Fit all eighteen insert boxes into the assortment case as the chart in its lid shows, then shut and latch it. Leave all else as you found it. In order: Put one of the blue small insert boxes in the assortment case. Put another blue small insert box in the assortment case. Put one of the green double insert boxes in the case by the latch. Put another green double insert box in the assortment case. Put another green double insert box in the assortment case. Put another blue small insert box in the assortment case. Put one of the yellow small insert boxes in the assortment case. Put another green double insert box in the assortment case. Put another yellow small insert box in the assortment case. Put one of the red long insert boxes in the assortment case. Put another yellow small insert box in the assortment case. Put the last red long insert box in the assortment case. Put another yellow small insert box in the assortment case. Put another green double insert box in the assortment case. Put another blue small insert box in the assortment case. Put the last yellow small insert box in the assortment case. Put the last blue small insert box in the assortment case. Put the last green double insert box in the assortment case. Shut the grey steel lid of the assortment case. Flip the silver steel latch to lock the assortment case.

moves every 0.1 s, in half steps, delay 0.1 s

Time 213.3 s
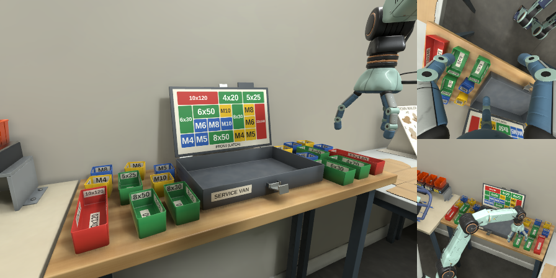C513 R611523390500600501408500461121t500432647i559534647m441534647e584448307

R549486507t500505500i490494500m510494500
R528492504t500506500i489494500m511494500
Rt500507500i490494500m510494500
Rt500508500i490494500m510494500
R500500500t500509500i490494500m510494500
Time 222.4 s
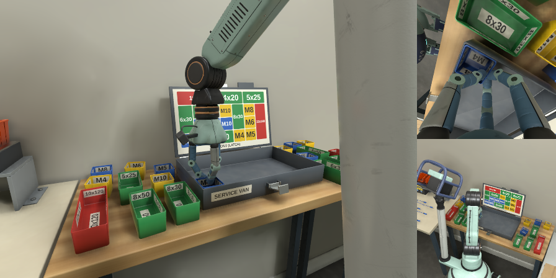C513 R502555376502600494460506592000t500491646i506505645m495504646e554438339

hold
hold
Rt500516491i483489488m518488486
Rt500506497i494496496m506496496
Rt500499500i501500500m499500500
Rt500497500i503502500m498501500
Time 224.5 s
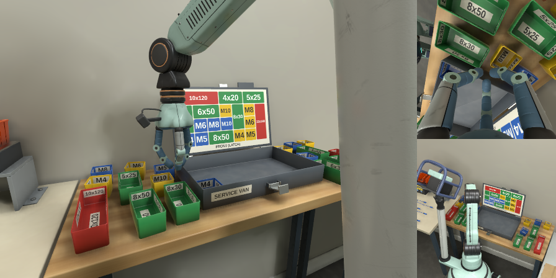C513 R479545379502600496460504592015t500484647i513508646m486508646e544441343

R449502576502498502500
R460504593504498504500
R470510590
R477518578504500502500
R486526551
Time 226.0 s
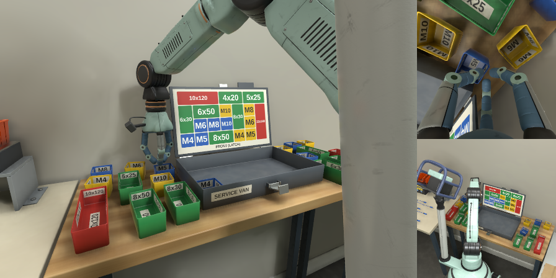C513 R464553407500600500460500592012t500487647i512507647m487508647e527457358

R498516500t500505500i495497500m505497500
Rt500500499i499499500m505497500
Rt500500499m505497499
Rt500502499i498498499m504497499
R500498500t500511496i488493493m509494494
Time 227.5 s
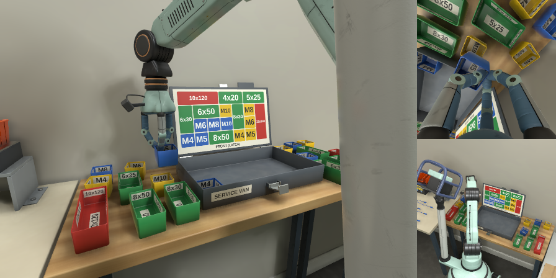C513 R470537390500600499460501592000t500491646i505505646m495504646e537446348

R564500445
R578500462496500498500
R595500483
R606500499
R607504506498500498500
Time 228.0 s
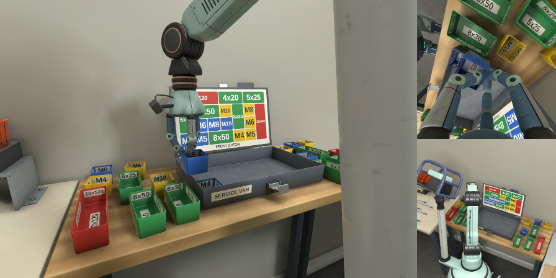C513 R491537379500600498460502591000t500491646i505505646m495504646e554437338

R595508509496500498500
R567516509
R534522506
R512516503
hold
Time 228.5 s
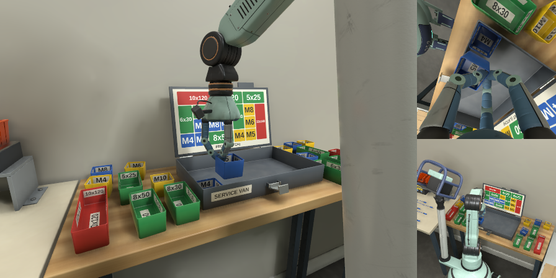C513 R510541381501600496460504591000t500491646i505505646m495504646e563434332

R500500500
hold
R500500500500500498500
R500502502498498498500
R502506502496498498500
R502516500
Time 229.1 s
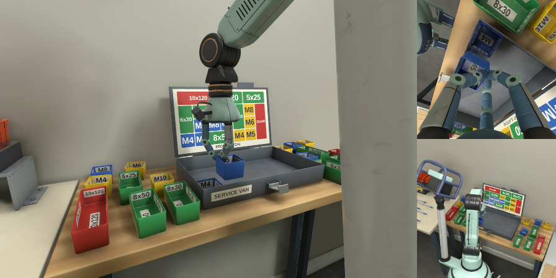C513 R510542381502600496459505591000t500491646i505505646m495504646e563435332

R500526498
R500532498
R500534498
R498534496
R498534494
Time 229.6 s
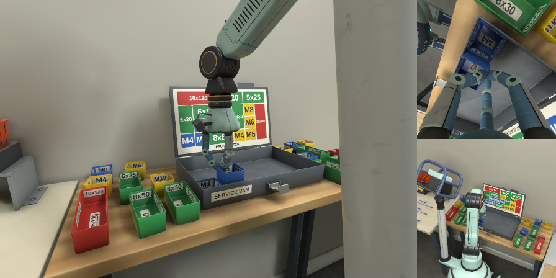C513 R510549381502600495459506591000t500491646i505505646m495504646e560436336

R498526494
R500518498
R500510498
Rt500521487
R500500500
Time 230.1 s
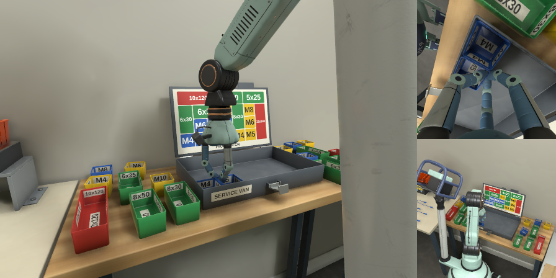C513 R510555380502600494459506591000t500492646i505505646m495505646e557437338

hold
Rt500516491i481488486m519488486
Rt500506497i493496496m507496496
Rt500499500i501500500m499500500
Rt500497500i503501500m498501500
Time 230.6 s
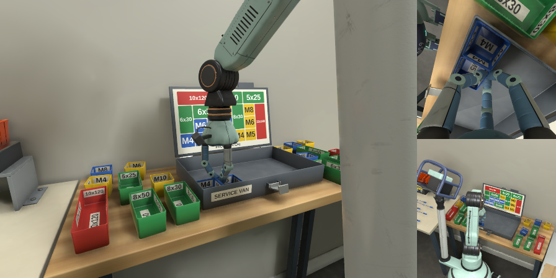C513 R510555380502600495459506591000t500491647i505505646m494505646e557437338

Rt500495499i504502499m496502499
Rt500494500i506502500m494502500
Rt500496500i506502500m493502500
Ri504501501m496501501
R500496500500498500500
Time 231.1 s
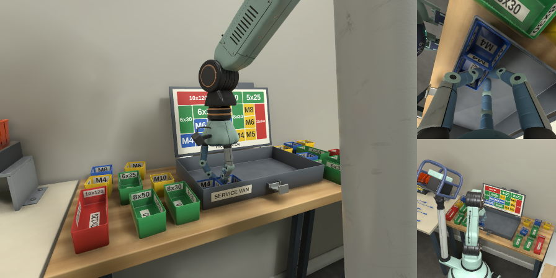C513 R510555380502600495459506591013t500484647i512508646m488508646e557437338

R498478504500492500500
R495460508500484500500
R486458499500474500500
R475466486502466500500
R454478467502452502500
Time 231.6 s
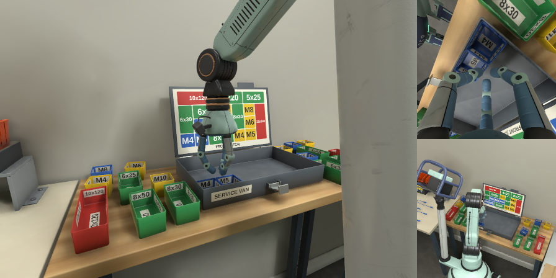C513 R508548380503600495448506585016t500484646i513508647m486508647e559436336

R434488453500438502500
R426496445500430502500
R422500445500428504500
R422502443500430504500
R422500443500430504500
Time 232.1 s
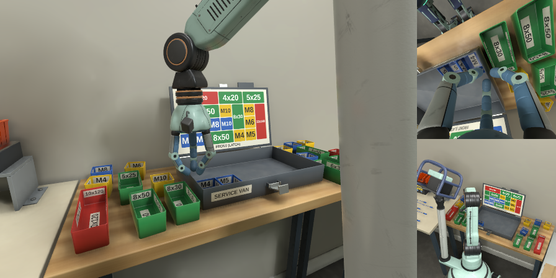C513 R491545368503600499409504542016t500484646i513508647m486508647e555437336

R422500443498428504500
R424502445498430504500
R428510449498434504500
R437518454498440502500
R458526469498454502500
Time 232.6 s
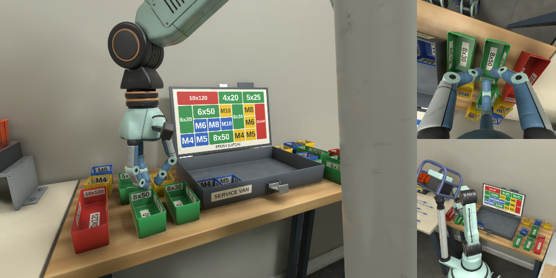C513 R470546353501600500403501476016t500484646i513508647m486508647e542440336

R479528483498468502500
R494518494500484502500
R500506500500494502500
hold
R500500500
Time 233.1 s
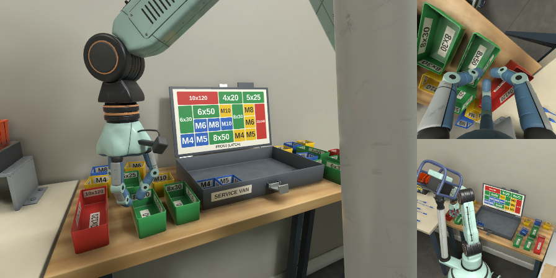C513 R464551348500600500413500451016t500484646i513508647m486508647e536443336

R500502500500502500500t500505500i496497500m505497500
R498518500
R498532500500502500500t500505500i496497500m505497500
R498528500t500505500i495497500m505497499
R500516500t500499500i495497500m503498500
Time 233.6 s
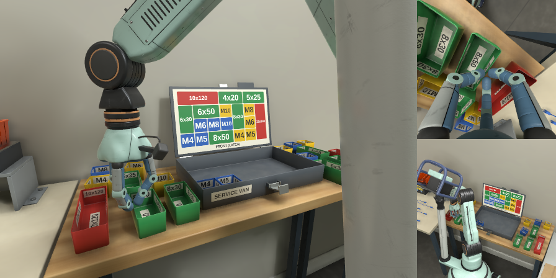C513 R463555348500600500412500452007t500489647i510506647m491506647e534444337

Rt500499500i495497500m500499500
Rt500506498i495496497m505496497
Rt500515493i487491490m515491490
R500498500t500522487i478486481m524486481
R500478500t500522486i477485479m525485479
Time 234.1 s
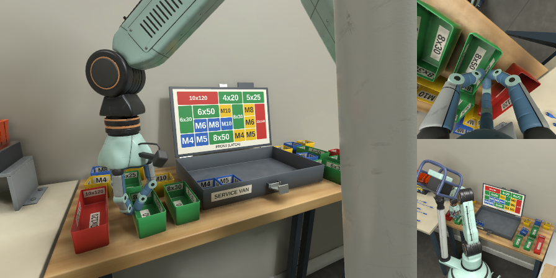C513 R463557348500600500412500453001t500490647i506504647m493504647e533444337

R500454500500502500500
R500434500500506500500i478485481
R502426502500512500500t500521487i477485480
R515440509500520500500
R529462518500528498500
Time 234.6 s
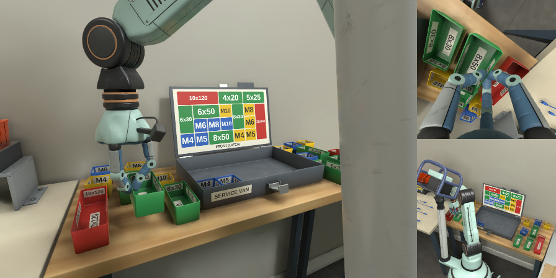C513 R464543348500600500410500457000t500491646i505504646m495504646e539441335

R555478534500540498500
R576488549500552498500
R590494556500558498500
R597498561500562498500
R597500561500564496500
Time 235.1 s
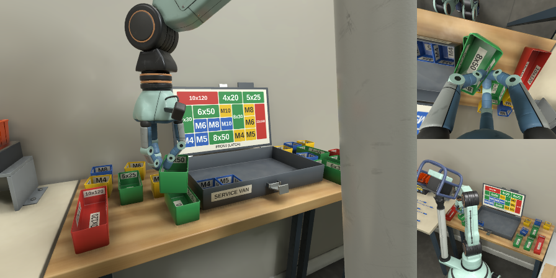C513 R480537359501600500400501497000t500491646i505504646m495504646e553436334

R599500561502564496500
R599500561502564496500
R599500561500564496500
R599500563500566496500
R597502561500564496500
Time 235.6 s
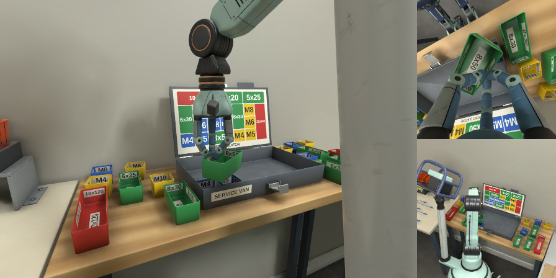C513 R508537375502600498417502556000t500491646i505504646m495504646e566434329

R590504558500558496500
R580510550500552496500
R555518534500540498500
R529522520500524498500
R511516509500512498500
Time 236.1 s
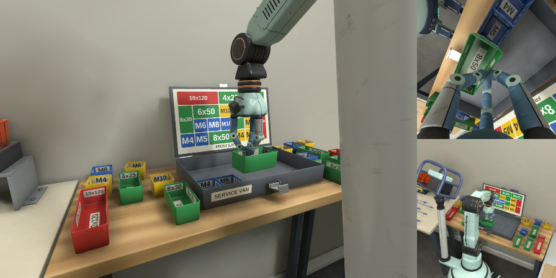C513 R530540389501600496455505589000t500491646i505504646m495504646e566433327

hold
hold
hold
R502516500502498498500
R502530500
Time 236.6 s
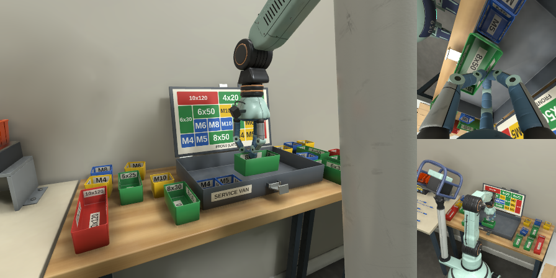C513 R531542390502600496460505592000t500491646i505504646m495504646e566434329

R502534500502500498500
R500534498
R498534494
R497534492
R498526496
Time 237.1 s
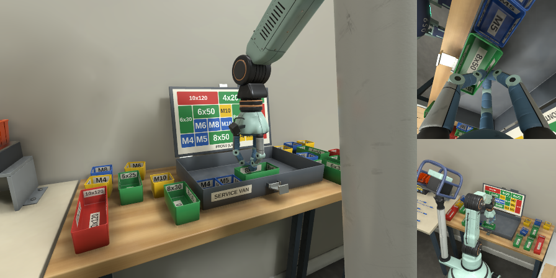C513 R531552390503600497460504591000t500491646i505504646m495504646e563435333

R500518498
R500510498
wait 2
Rt500516491i482488486m519488486
Rt500505497i493496496m507496496
Rt500499500i501500500m499500500
Rt500497500i503501500m497501500
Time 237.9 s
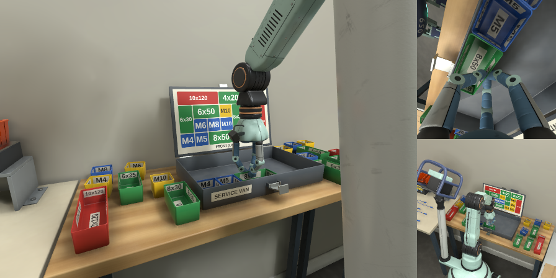C513 R531555389503600497460504591000t500491646i505505646m494505646e562435335

Rt500495500i504502500m496502500
Rt500494500i506502500m494502500
Rt500497500i507502500m494502500
hold
R500496502i502500500
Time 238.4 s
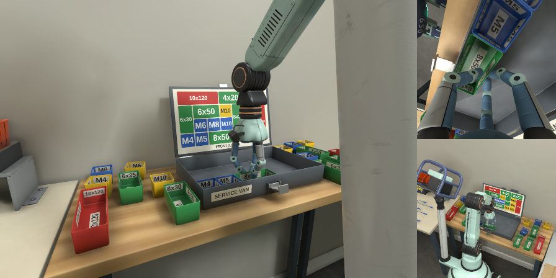C513 R531555389503600497460504591013t500484646i512508646m488508646e562435335

R498480506500504500500
R499462508500508502500
R509458507500514502500
R523464508500522500500
R555478516500534500500
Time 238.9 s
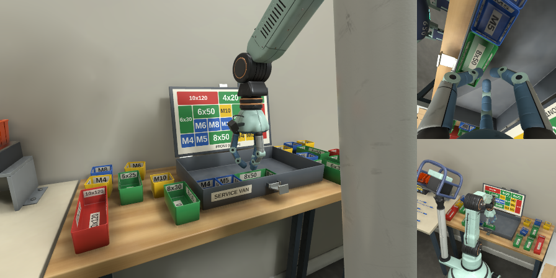C513 R531548390502600497465504594016t500484646i514508646m486508646e564434332

R584488522502546500500
R604496527502556500500
R612500530502562500500
R617500532502562498500
R616500530502562498500
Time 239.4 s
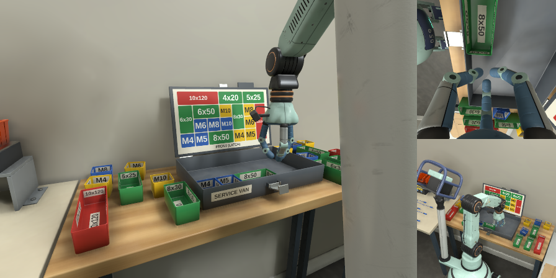C513 R554545397499600497510503599016t500484646i514508646m486508646e565434328

R616500530502564498500
R616502530502562496500
R619502532502562496500
R617504532502562496500
R600510527502554496500
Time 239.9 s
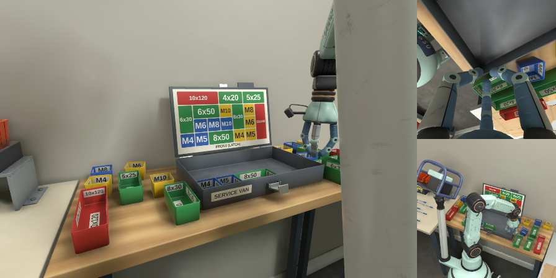C513 R587545405498600499564502577016t500484646i514508646m486509646e567435336

R582516520502546498500
R553524514502534498500
R527528508500522496500
R510520503500512498500
hold
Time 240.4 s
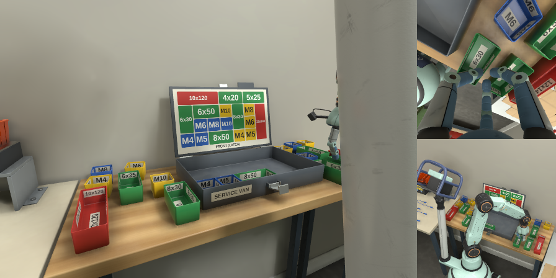C513 R606550410500600500589500546016t500484646i514508646m486509646e573438347

hold
hold
R500518500500500498500t500505500i497498500m503498500
R500536498
R500532498t500505500i497498500m503498500
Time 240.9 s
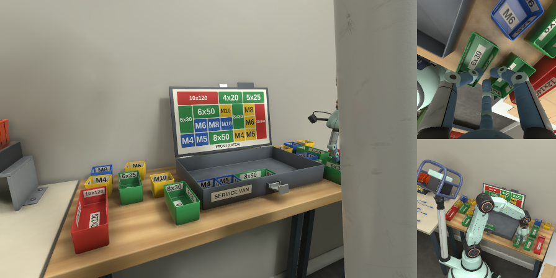C513 R606552410500600500589500545014t500486646i513507646m486508646e573439348

R500516500t500505500i496498500m504498500
R500506500t500499500i501500500m504498500
Rt500499500m504497500
Rm504497500
R500496500m504497500
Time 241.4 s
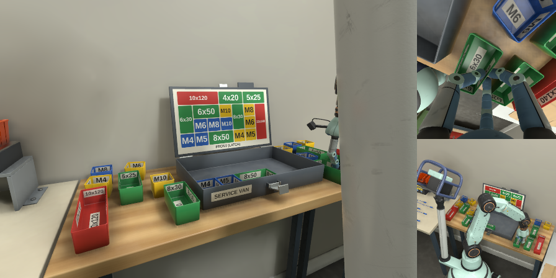C513 R606557410500600500589500545007t500488647i511506646m491506647e574440350

R500478500t500501499m501498499
R500454500t500510495i490495495m510493493
R498436500t500518490i480489487m519489485
R496428500t500522487i477486483m523486481
R484440497t500520488i479487484
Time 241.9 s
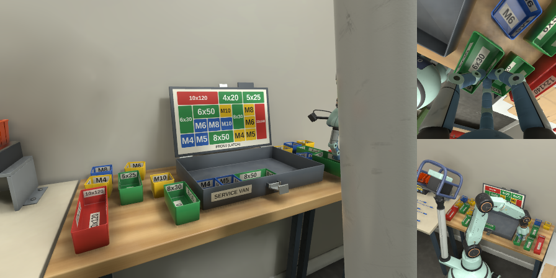C513 R606548410500600500589500545001t500490646i507505644m496504645e572438345

R466460494m521485482
R435478489m522485481
R411490484498502502500
R394496481
R388498482
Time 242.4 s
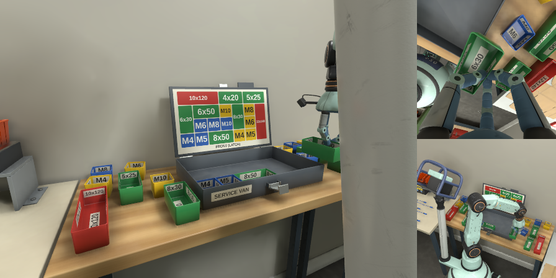C513 R592538407500600500590500544000t500491646i506505644m496505645e567435335

R386500480
R384500480498502504500
R386500480
R384500480
R384502480500502504500
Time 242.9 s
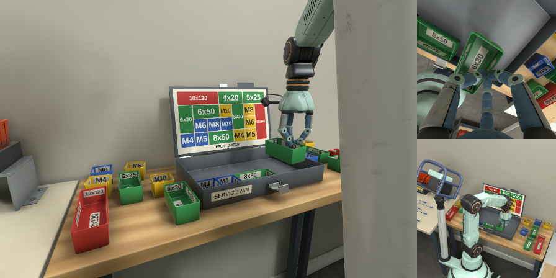C513 R561537402500600499590501543000t500491646i506505644m496505645e565433327

R384502480
R384500480498502504500
R384500480
R382502480
R384502480498502504500
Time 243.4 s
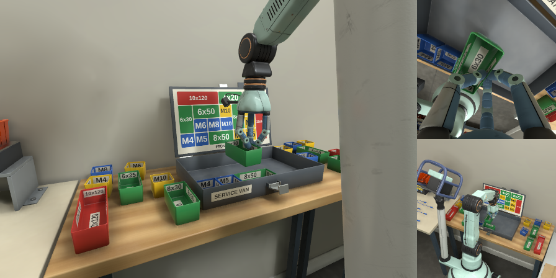C513 R529537396498600499591502542000t500491646i506505644m496505645e565434329

R394506481
R407512485
R435520491
R464522495
R486514497
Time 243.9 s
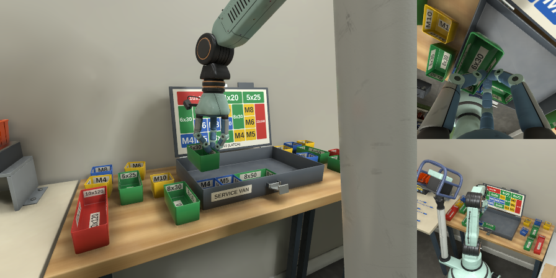C513 R503540392497600498591503541000t500491646i506505644m496505645e558436338

R496506500500502502500
hold
hold
R502502500494500502500
R504506502490498505500
